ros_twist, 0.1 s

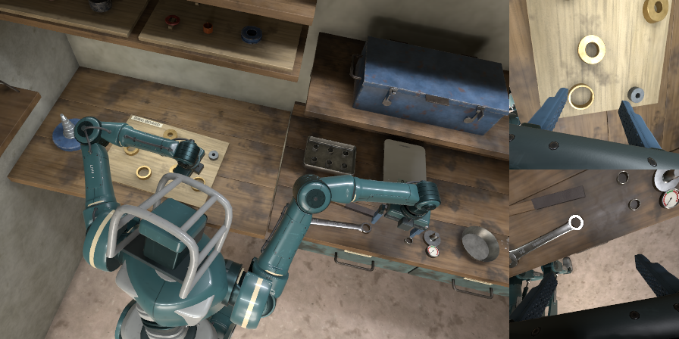R 391 -545 1072, 0 0 -100, 0 -100 0, 110. L 379 131 994, 28 14 -95, 95 -18 25, 72. Base. Camera -185 -211 2096, 50 11 -86, 34 -94 8

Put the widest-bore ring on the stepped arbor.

right_twist: {linear: {x: 0.000, y: 0.000, z: 0.000}, angular: {x: 0.00, y: 0.00, z: 0.00}}
right_gripper: {position: 0.110}
left_twist: {linear: {x: 0.005, y: -0.027, z: -0.038}, angular: {x: 0.57, y: -0.05, z: -1.29}}
left_gripper: {position: 0.072}
cmd_vel: {linear: {x: 0.000, y: 0.000}, angular: {z: 0.00}}
